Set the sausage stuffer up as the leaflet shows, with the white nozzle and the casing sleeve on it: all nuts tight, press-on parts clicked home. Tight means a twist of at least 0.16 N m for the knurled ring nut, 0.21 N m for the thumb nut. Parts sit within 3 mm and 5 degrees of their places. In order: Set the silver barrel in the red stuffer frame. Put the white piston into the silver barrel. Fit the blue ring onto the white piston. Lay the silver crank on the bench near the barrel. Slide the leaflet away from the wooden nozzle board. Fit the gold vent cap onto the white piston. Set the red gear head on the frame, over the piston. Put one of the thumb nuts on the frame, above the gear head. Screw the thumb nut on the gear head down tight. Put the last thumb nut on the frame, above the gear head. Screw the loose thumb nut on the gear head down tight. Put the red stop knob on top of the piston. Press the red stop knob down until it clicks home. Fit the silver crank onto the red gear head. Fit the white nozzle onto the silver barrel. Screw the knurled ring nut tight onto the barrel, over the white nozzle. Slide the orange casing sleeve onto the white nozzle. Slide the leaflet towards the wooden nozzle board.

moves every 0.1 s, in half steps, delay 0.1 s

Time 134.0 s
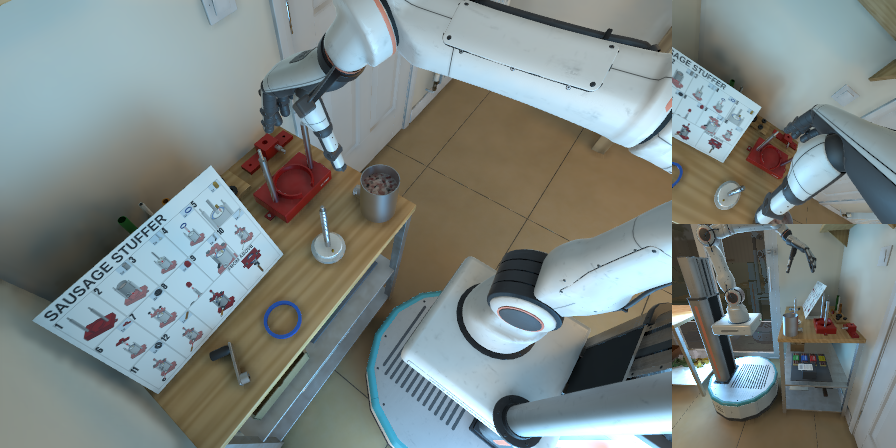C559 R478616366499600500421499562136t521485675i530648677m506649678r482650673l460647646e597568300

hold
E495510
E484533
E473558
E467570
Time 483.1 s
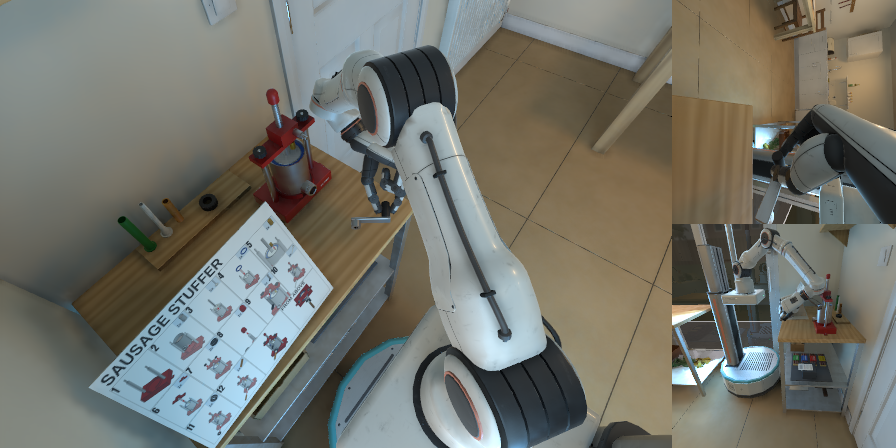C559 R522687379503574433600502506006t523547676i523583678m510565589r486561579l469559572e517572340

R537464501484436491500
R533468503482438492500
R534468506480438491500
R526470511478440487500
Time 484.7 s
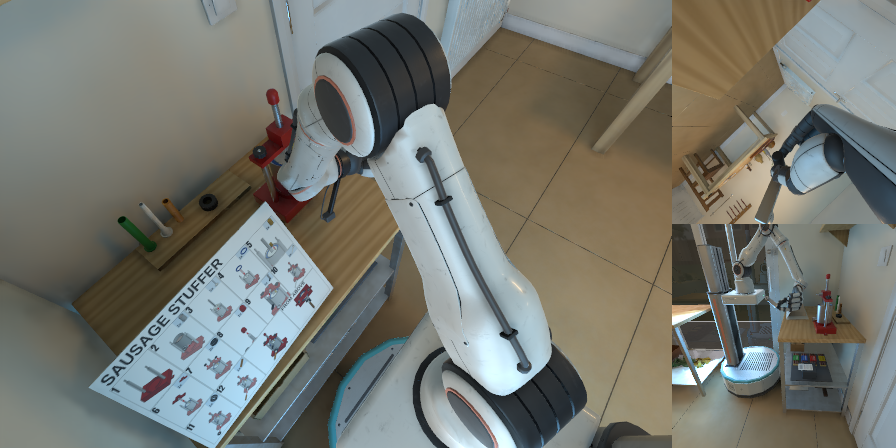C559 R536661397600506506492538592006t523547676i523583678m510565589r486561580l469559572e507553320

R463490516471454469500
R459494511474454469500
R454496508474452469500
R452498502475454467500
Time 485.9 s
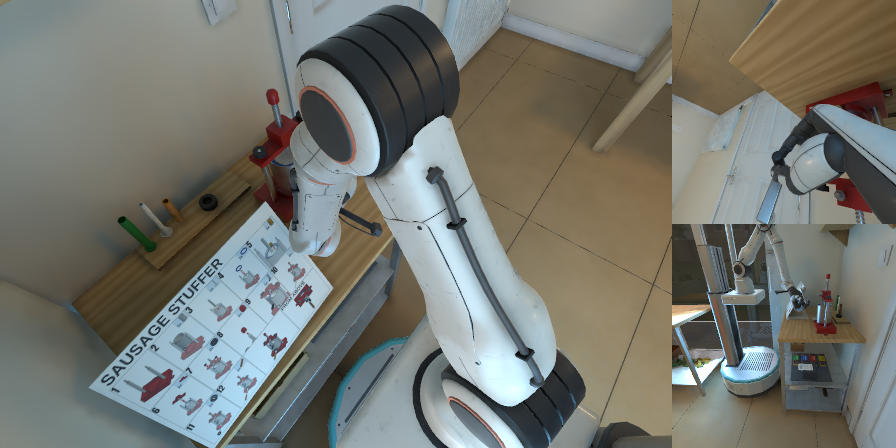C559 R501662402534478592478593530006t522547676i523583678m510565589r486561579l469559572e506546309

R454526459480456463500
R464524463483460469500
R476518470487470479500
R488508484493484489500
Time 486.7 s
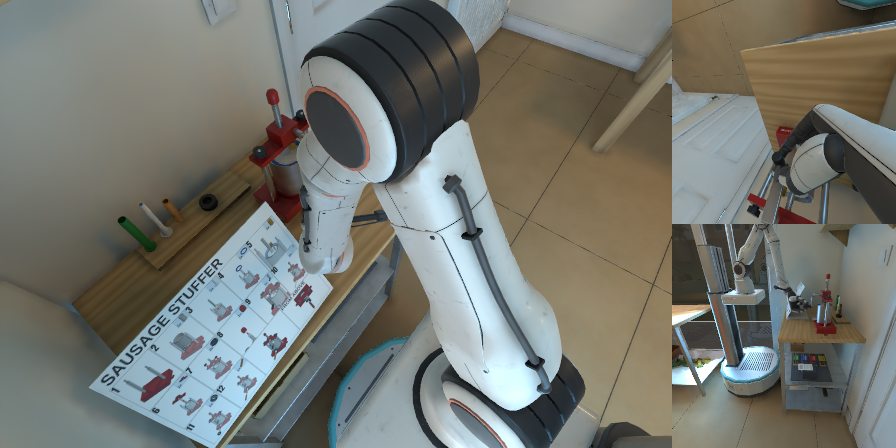C559 R484671392484495599506600506006t521547676i523584678m510565589r486561579l469559572e507542305

hold
hold
R502498501
R503498502502500501500t504524492i503477491
hold
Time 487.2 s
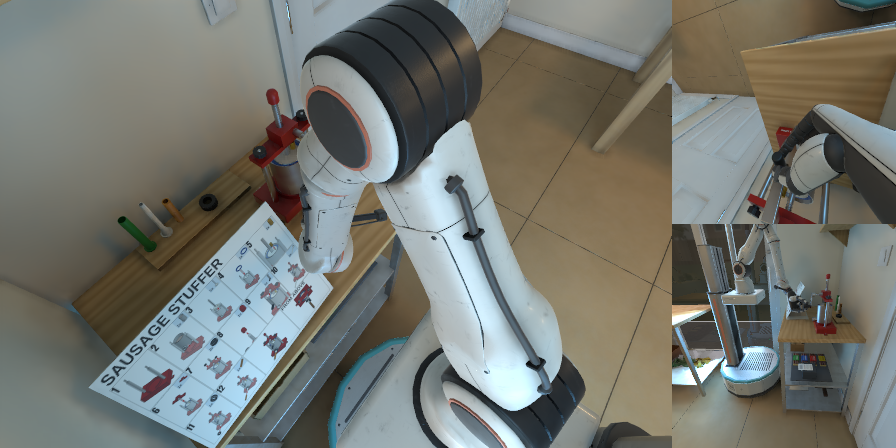C559 R485671392484495599506600506006t521547676i523584678m510565589r486561579l469559572e508542305

hold
hold
R500496500498502503500
R499494502495502509500
R500494504494500510500
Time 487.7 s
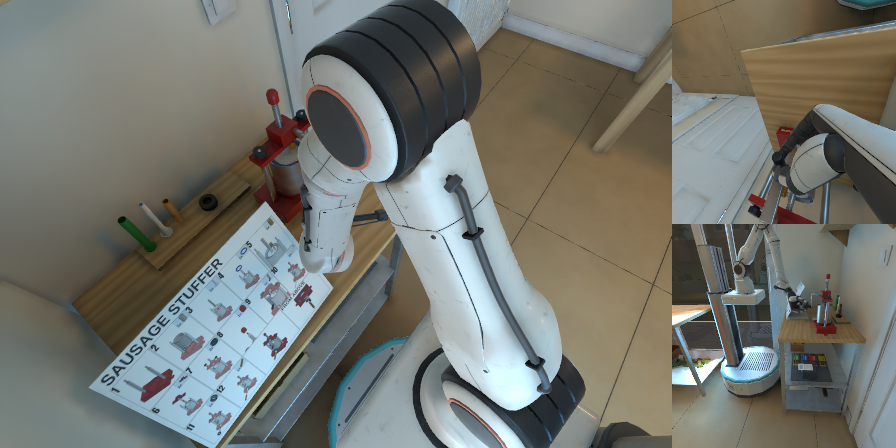C559 R485671392485495599505600506006t521547676i522584678m510565589r486561579l469559572e508542305

R501494505494500510500
hold
hold
hold
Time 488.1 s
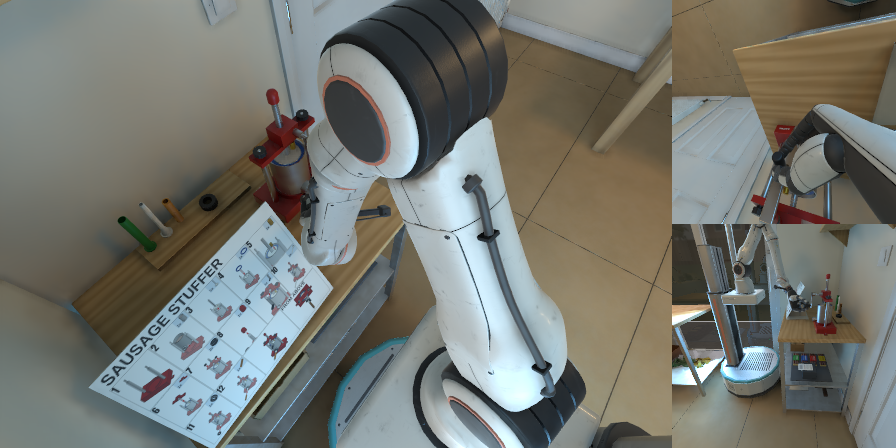C559 R485670393486498599499600502006t521547676i522584678m510565589r486561579l469559572e511540304

hold
hold
R498498499501498503500
R497498501
R496498502
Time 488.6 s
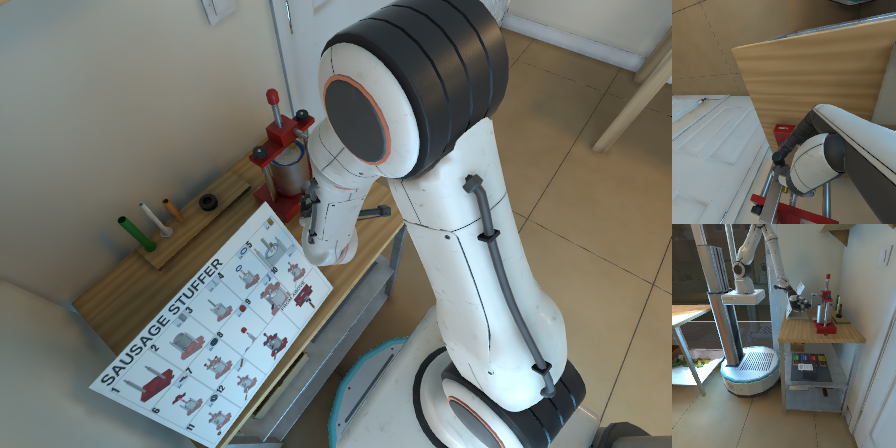C559 R484670393485497599498600502006t521547676i522584678m510565589r486561579l469559572e511540304

R496498502
R499500502
R499498502
hold
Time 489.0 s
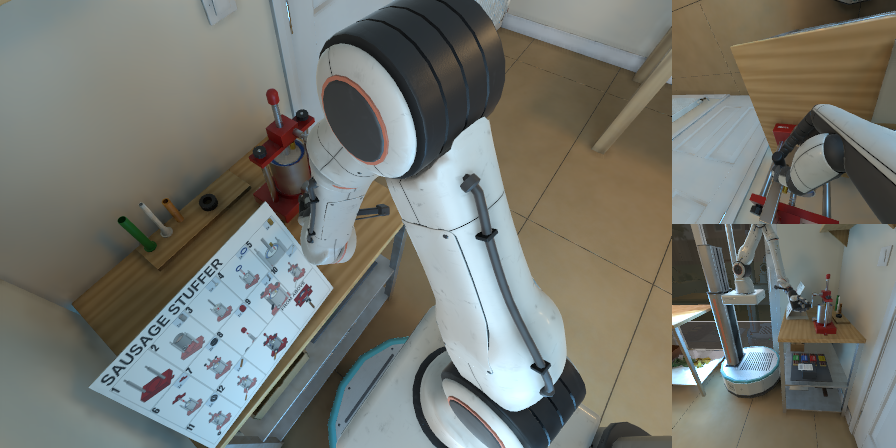C559 R483670394485497599498600502006t521547676i522584678m510565589r486561579l469559572e511541304

R497496501
R497498501
R497500501
R499500502
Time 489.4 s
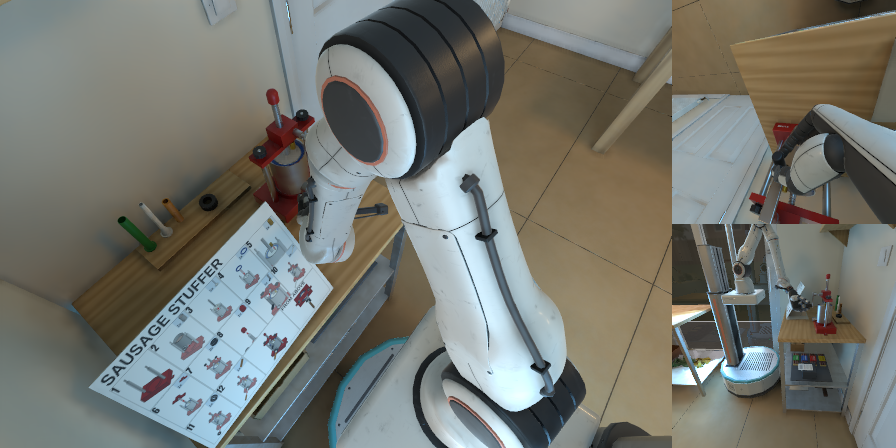C559 R483670394485497599498600502006t522547676i522584678m510565589r486561579l469559572e510541304

R499500502
R498498503
R496498502
R496498502
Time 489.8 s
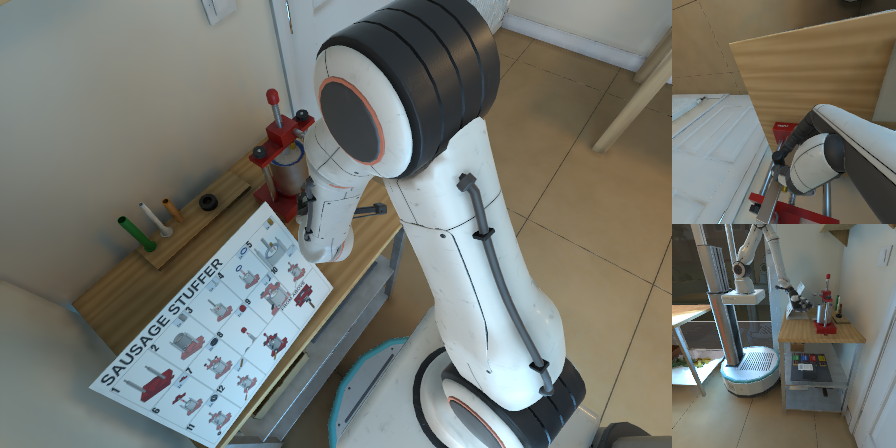C559 R482670395485497599497600503006t523547676i522584678m510565589r486561579l469559572e510541305

R496498502
hold
hold
hold
R506498497501500498500
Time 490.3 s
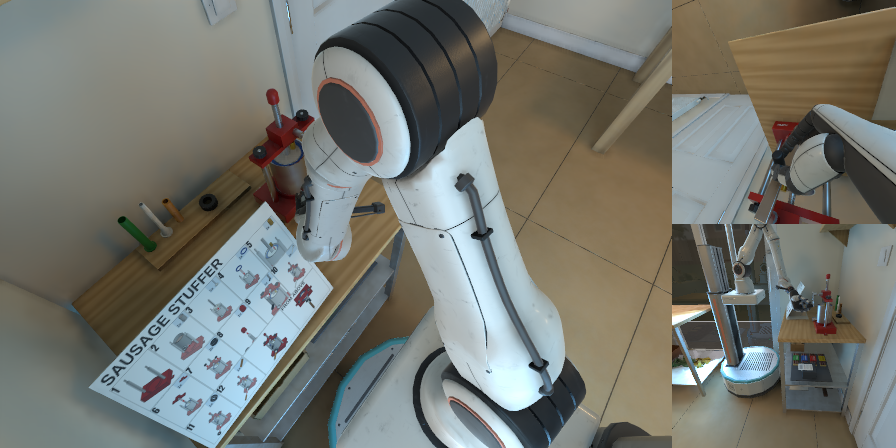C559 R481670395485497599497600503005t523548676i522584678m510565589r486561579l469559572e510541305

R511496493500500496500
R512496491498500492500
R511496493496502486500
R510496494496504484500
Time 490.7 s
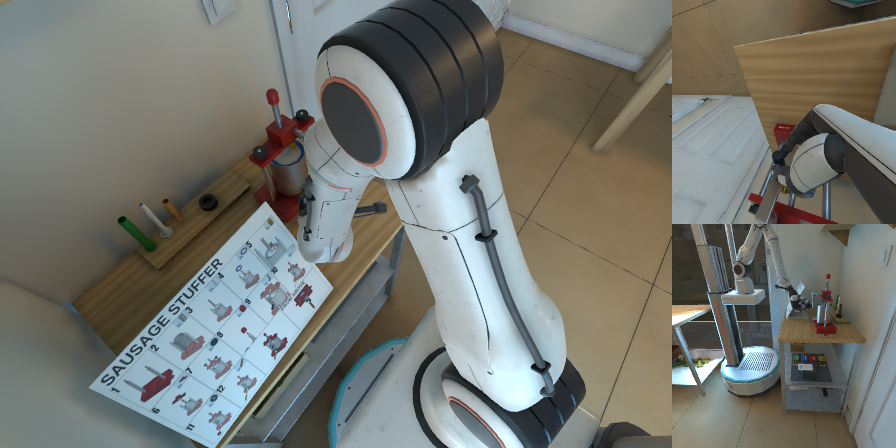C559 R483670394485499599502600502005t523548676i522584678m510565589r486561579l469559572e510541304

R507494495495502485500
R505496496496502491500
hold
hold
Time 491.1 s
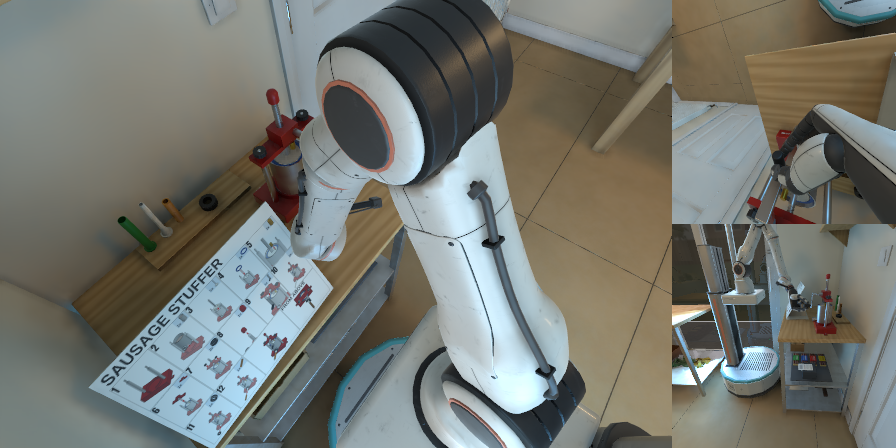C559 R484669393486503599511599499005t523548676i522584678m510565589r486561579l469559572e511539302

hold
R500500500502500501500
R496502502504500505500
R495502504504500505500
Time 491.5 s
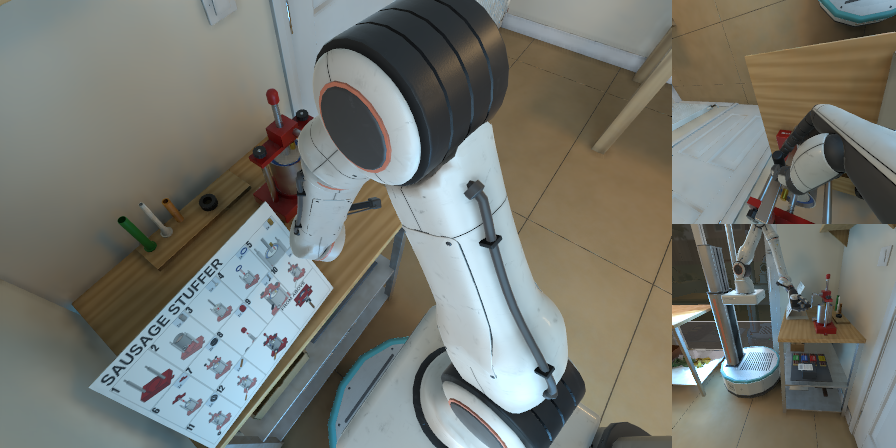C559 R484670393486502599511599499005t523548676i522584678m510565589r486561579l469559572e510540302

hold
R499498502502498501500
R497498501
hold
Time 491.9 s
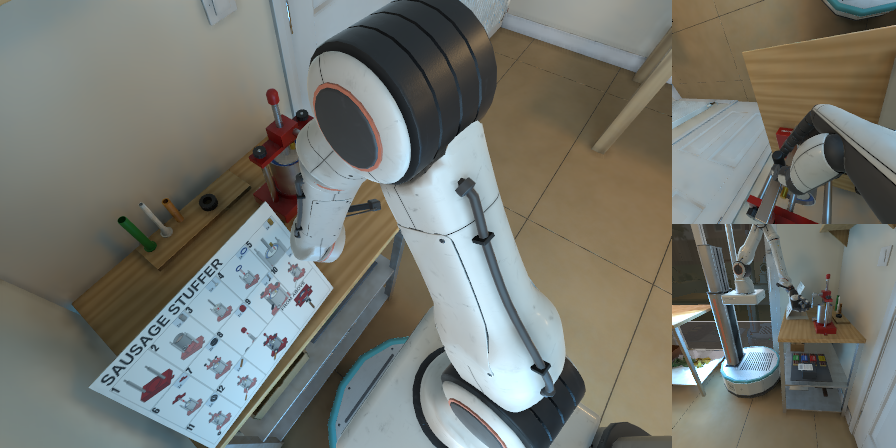C559 R483670394486500599509600501005t523548676i522584678m510565589r486561579l469559572e509541303

R499498502
R499498502
R499498502
R497498501
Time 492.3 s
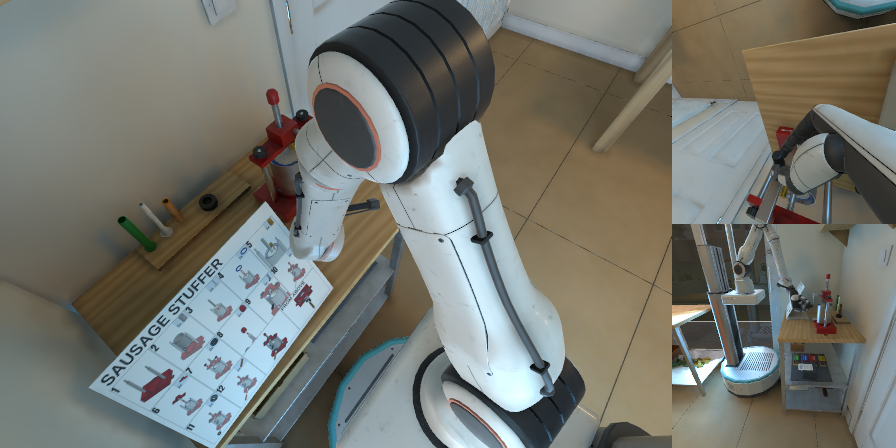C559 R482670394486500599509600501005t523548676i522584678m510565589r486561579l469559572e509541304

R497498501t501523492
R499498502
hold
hold
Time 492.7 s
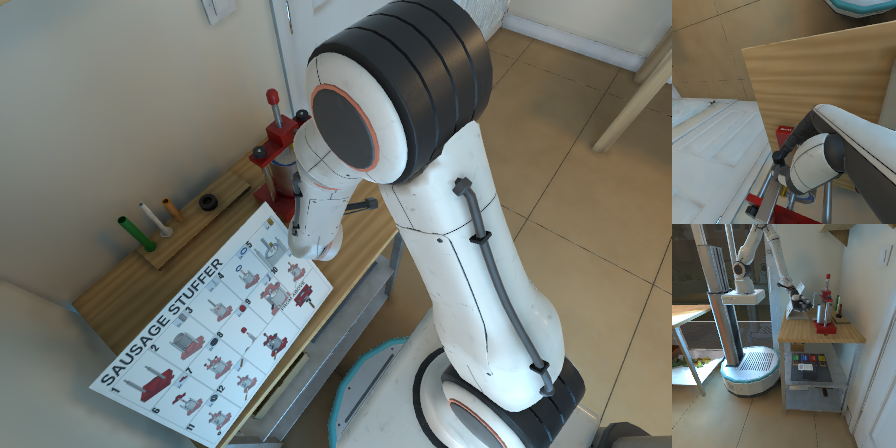C559 R482670395486500599509600501005t523548676i522584678m510565589r486561579l469559572e509541304

hold
hold
hold
R501500498
hold
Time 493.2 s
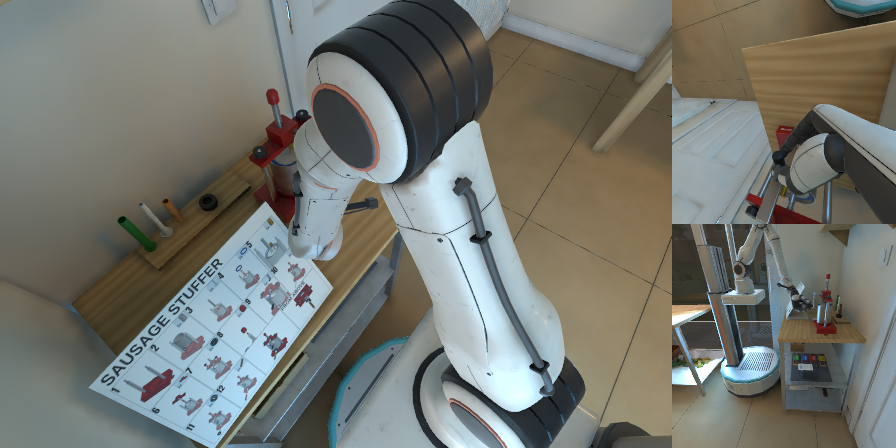C559 R482670395486500599509600501005t522548676i522584678m510565589r486561579l469559572e509541304

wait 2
R501498498
R497498501
R493498505
R492498507
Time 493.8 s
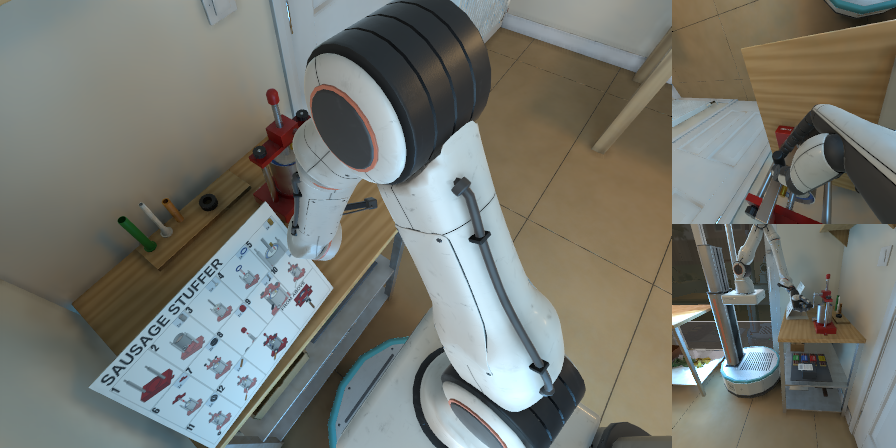C559 R481670395486500599509600501005t523548676i522584678m510565589r486561579l469559572e508541304

R493498505
R493498505
R492498507t500523493i504475491
R492496507
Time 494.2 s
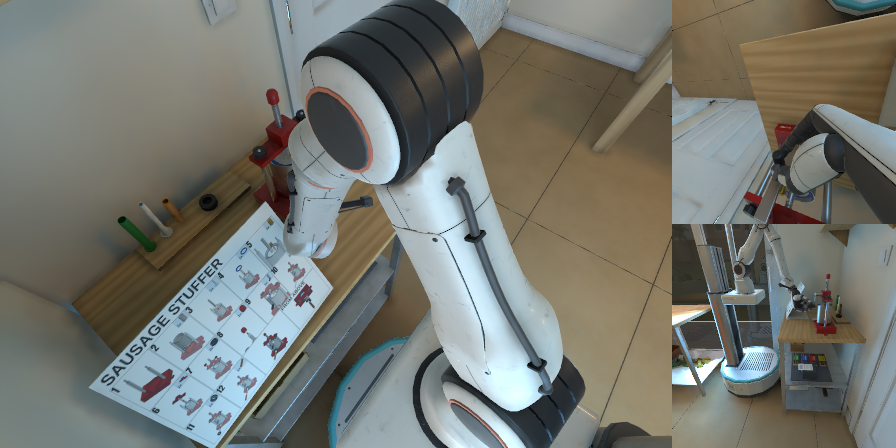C559 R480670396486500599509600501005t523548676i522584678m510565589r486561579l469559572e508542304

R494496506
Rt499520493i505473490
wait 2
R499496502t499510497i502486496
R502496501t499500500i499500500
Rt499499500i499501500
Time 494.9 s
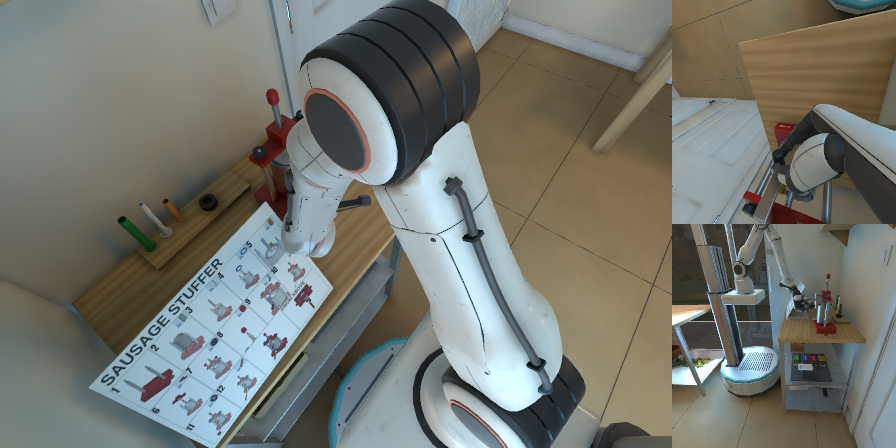C559 R479670397486500599509600501005t524549676i523586679m510565589r486561579l469559572e507542304

R502496501t499499500i499501500
Rt500498500i500501500
R504498498t500497500i500502500
R515500490t499492500i499506499m500497504r500500504l501498503
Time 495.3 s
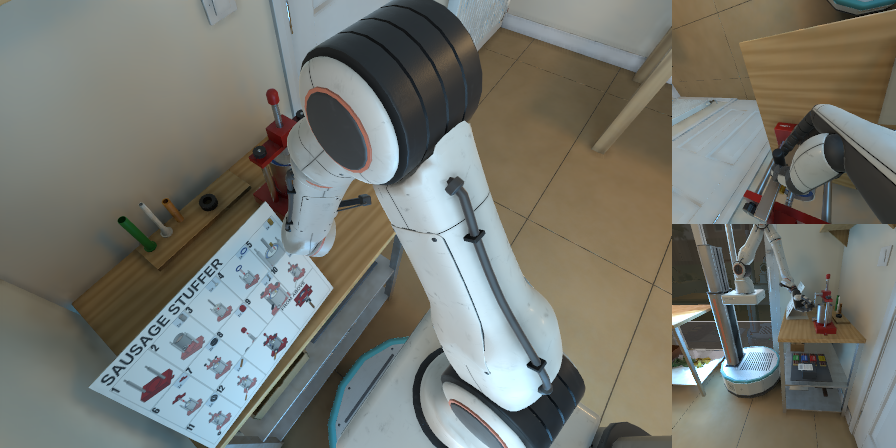C559 R479670397486500599509600501009t523547676i522588679m510565589r486561579l469559572e507542304

R528500479t498492500i499505499m500499505r500498505l501497505
R542498467t499496500m499498511r500497510l501497508
R547498463m499501507
R545498466i500499500m499500504r500500505l500500504
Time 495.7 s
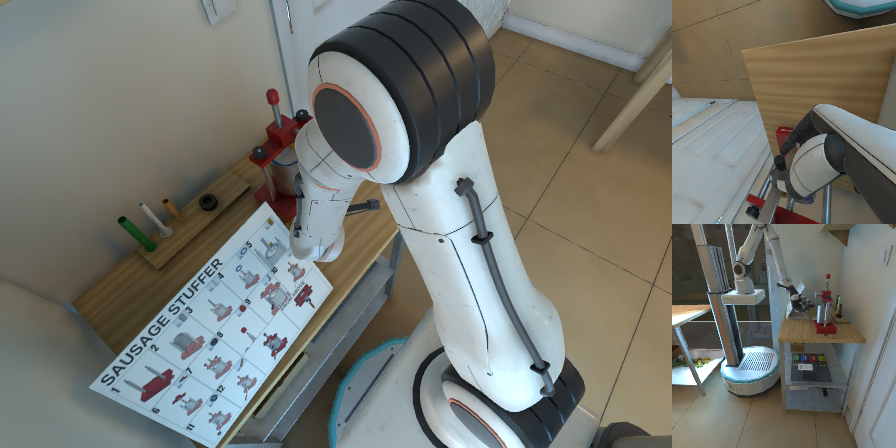C559 R484670393486500599509600501018t522539676i521594678m509562595r486558586l469556578e509540303

R535498476m500500503r500500503l500500502
R520500486m500500503r500500503l501500503
Rt499500500m500500503l501500502
Rm500500503r500499502l501500502
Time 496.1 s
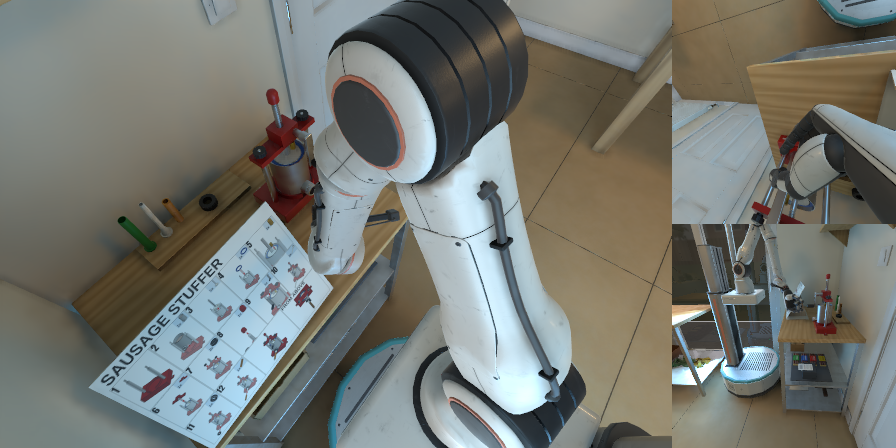C559 R491670388485500599509600501017t522539676i521594678m509562600r486558592l469556582e512538301

Rm500500503
hold
Rt500495502i500508502m499500508
Rt500478503i501524503m498507532
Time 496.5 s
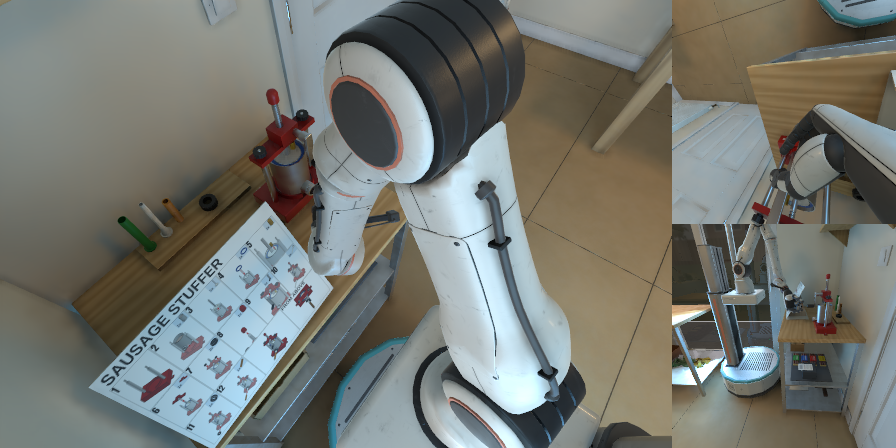C559 R491670387486500599509600501018t521539676i521594679m509562604r486557594l470556585e512539302

Rt500460502i505538501m497539562
Rt501456498i510541497m498572561
Rt500468495i508528496m500574535
Rt500484496i507514496m503544507
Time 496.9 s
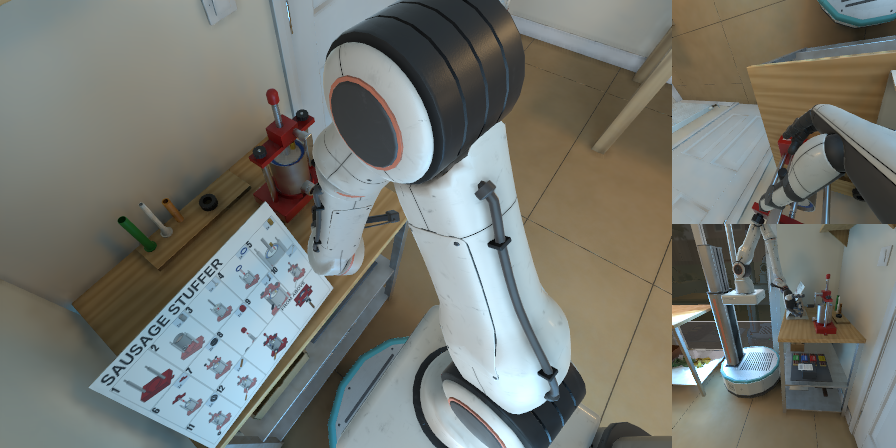C559 R491670387486500599509600501096t521500679i527634680m506600669r486557594l470556585e512539302

Rm503520500
hold
hold
hold
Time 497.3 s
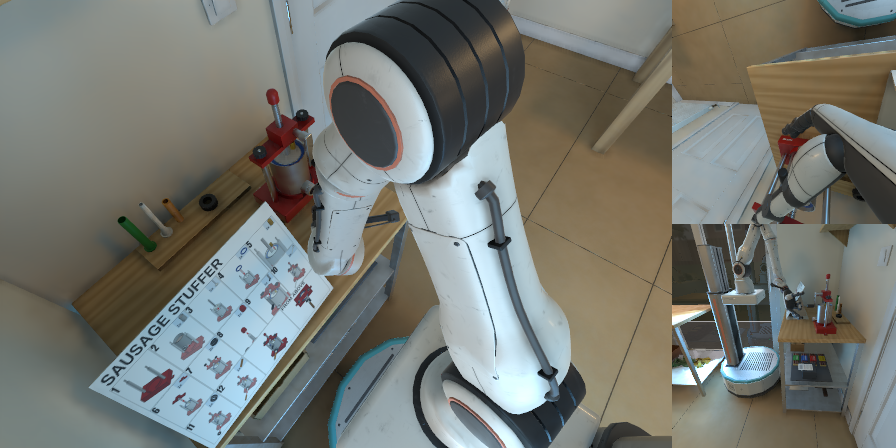C559 R491670387486500599509600501136t521484675i533642679m509649678r486557594l470556585e512539302

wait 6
R509478505501510503500t500507502i500502499m500498500
R516456512503522506500t500513502i500497499m500492500
R519438511501536514500t500516501i501494499m500489500
R522432506499546522500t500511500m500489500
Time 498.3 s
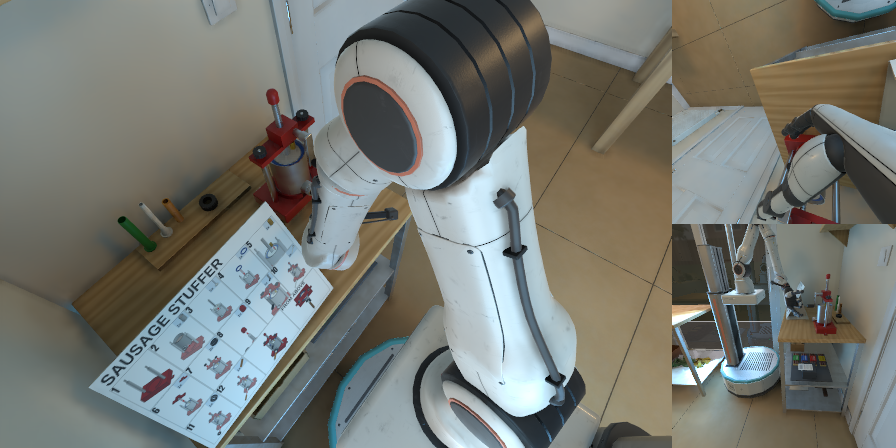C559 R494664389496499600506600501126t521494677i533639679m509643678r486557594l470556585e514536299

R515432497498552531500t500509499i500492499m500488500
R511444490498552536500t500511500i500490500m500488500
R500456484497550540500t500512500i500489500m500488500
R492464482496550542500t500512500i500488500m500488500
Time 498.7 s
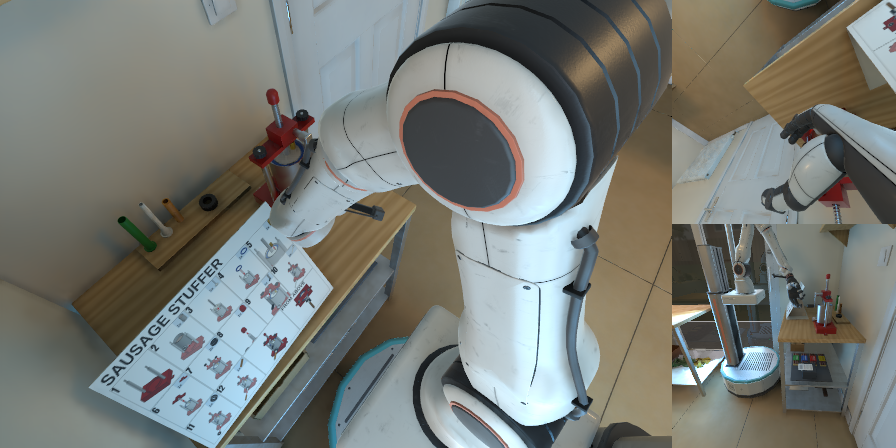C559 R499651387532505594482598501098t521509677i534627678m509628678r486557594l470556585e521531289

R487470479496548542500t500510500i500489500m500488500
R483476478497548545500t500509500i500489500m500488500
R477480475497548545500t500509500i500488500m500488500
R471482474497548545500t500509500i500488500m500488500
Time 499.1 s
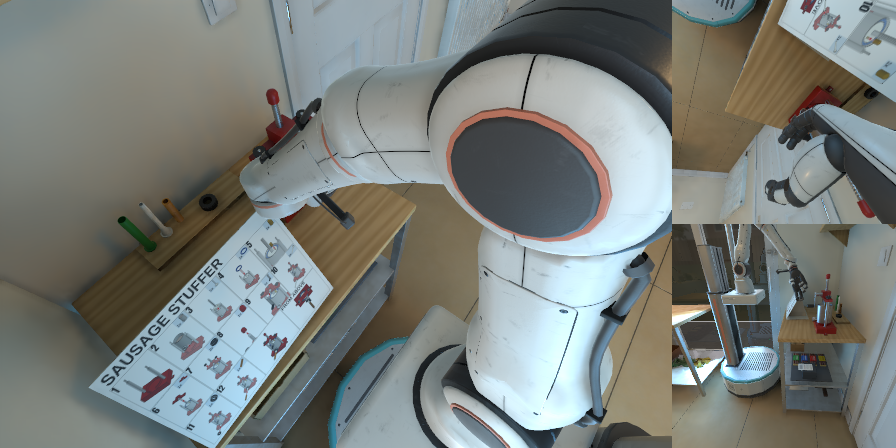C559 R497647381559524577453588509069t521522677i534613678m509612678r486557594l470556585e526528283

R467484474495548544500t500509500i500487500m500488500
R464486474495548544500t500509500i500487500m500487500
R461486475496550542500t500510500i500487500m500487500
R461488475496550539500t500510500i500494500m500494500
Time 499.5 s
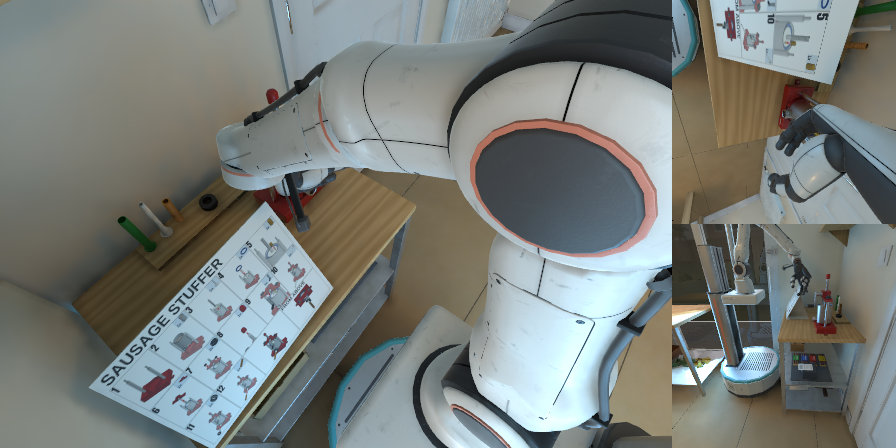C559 R490645374571547553433569527041t521533677i534595678m509595678r486557594l470556585e528527281

R458488478496550539500t500506500
R455486478496552539500t500505499i499495499m500496499r500500498l500500499
R452486479494552538500t500501500i500497500m500497500r500500499l500499500
R451488481492552537500t500502499m500499499l501500500
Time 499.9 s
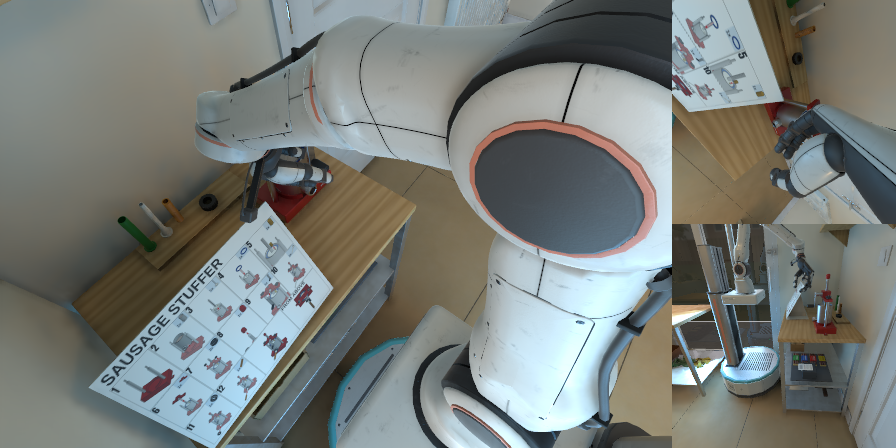C559 R480644367568570523431550552026t522542676i533589678m509589678r486557593l470556584e527527281

R452486483493552535500t501511497i500495498m500496498r500501498l500501498
R448484486493554533500t500501500i500500499m500500501r500500501l500501500
R450484487492554530500t500501500i500499500m500499500r500500501
R448484490492556530500t500508498i499496499m500496498r500500498l501500498
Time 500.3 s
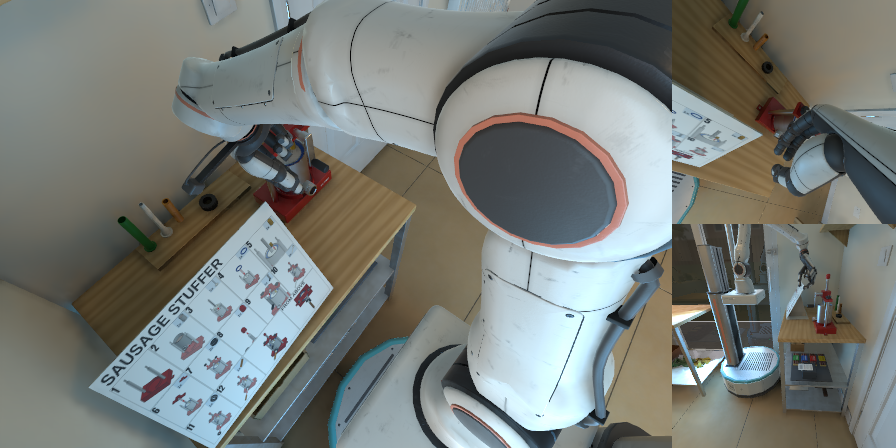C559 R467641362551586494445538575019t522547675i534586677m509587678r486557593l470556584e526528282

R448484493493558528500t502519494i498490497m499490496r500500496l501500496
R451484497491556527500t499496502i500503501m500503501r500500501l500499501
R450484499489558526500m500506503l500500503
R452484500489558523500l500500503
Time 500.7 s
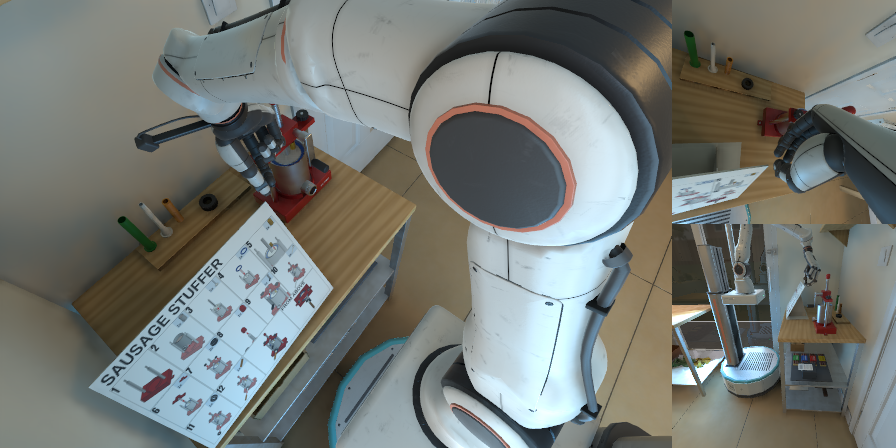C559 R454639360524593471474535590011t522552675i533584677m509584676r486557592l470555583e524529285

R451484501487558522500t500496501
R453486501486552520500
R472490500492534514500
R494496499
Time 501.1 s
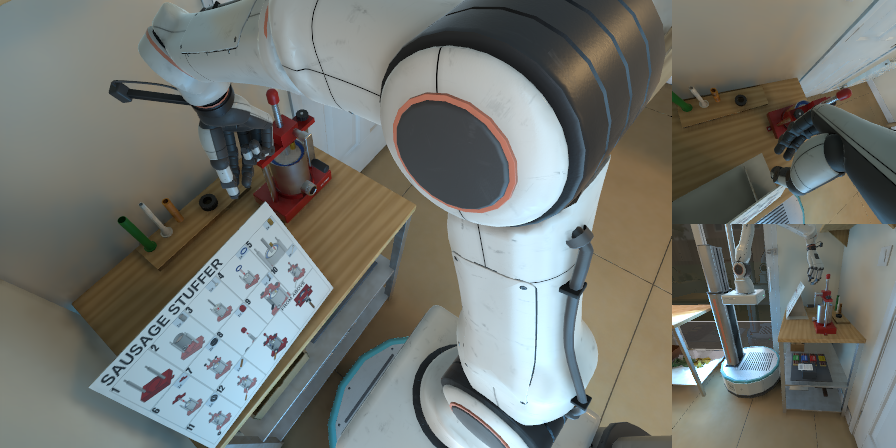C559 R442636359495591458505542591022t521545677i533588678m509588678r486557594l470556585e520531289

hold
hold
R479496500490524508500
R456492500484548516500
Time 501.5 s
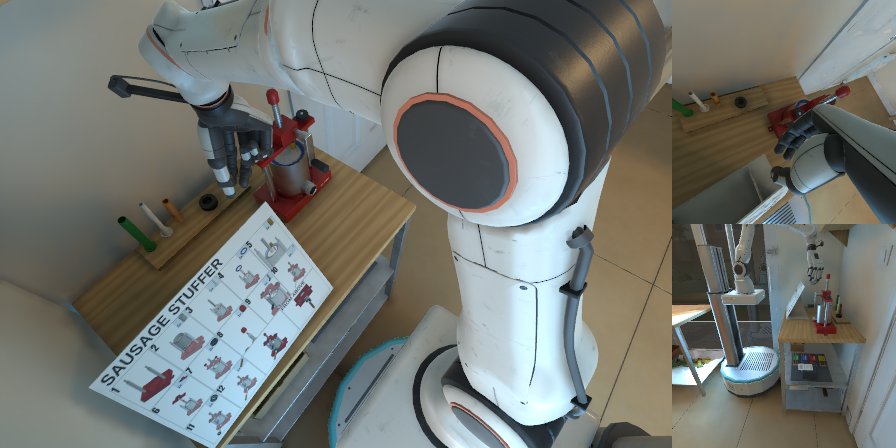C559 R441635359492590458508543590022t521545677i533588678m509588678r486557594l470556585e521531289

R447492499480556518500
R448492498478556517500
R448492498476556518500
R446494497473556519500
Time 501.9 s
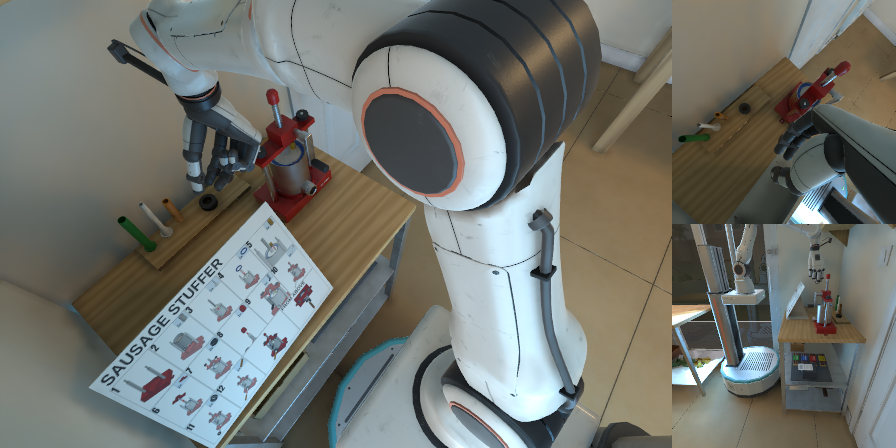C559 R427633358461580454537559572022t521545677i533588678m509588678r486557594l470556585e517533293

R447498495470554515500
R447500492468554516500
R445502491466552515500
R448504490464550514500
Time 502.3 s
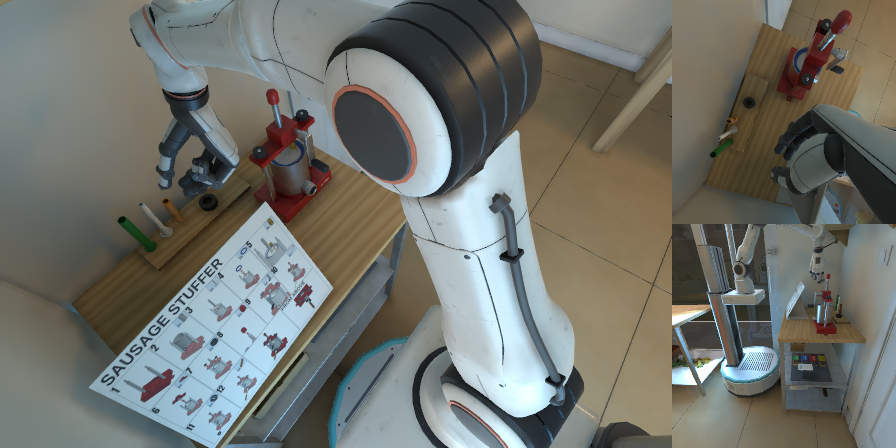C559 R414632358435564459552577537022t521545677i533588678m509588678r486557594l470556585e513536297

R445508491462550513500
R448510490461548512500
R448510490458546513500
R449512491456544512500
